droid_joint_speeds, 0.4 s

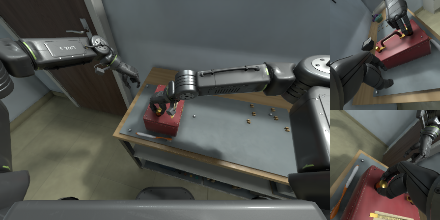R joints 97 31 -103 118 69 -47 36, 440 28 902, 1 0 -100, 50 86 1, 17, tips 13 24 105, 20 53 105, 6 54 105, -8 36 47, -18 35 43. L joints 109 37 -124 76 -33 55 110, 574 153 924, 0 0 -100, -9 100 0, 15, tips 13 -20 104, 13 -59 105, 6 -36 62, -8 -34 55, -18 -33 50. Torso joints 645. Base. Head 0 52. Camera 129 1 1308, 61 0 -79, 0 -100 0

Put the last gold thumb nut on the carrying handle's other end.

[0.00, 0.00, 0.00, 0.01, 0.00, 0.00, 0.01, 0.73, 0.000, -0.028, 0.006, 0.002, 0.014, 0.003, 0.000, 0.016, 0.004, 0.000, 0.000, 0.000, 0.000, 0.000, 0.000, 0.00, 0.00, 0.00, 0.01, 0.00, 0.00, 0.00, 0.81, 0.000, 0.000, 0.000, 0.000, 0.000, 0.000, 0.000, 0.000, 0.000, 0.000, 0.000, 0.000, 0.000, 0.000, 0.000, 0.000, 0.000, 0.000, 0.000, 0.00, 0.00]
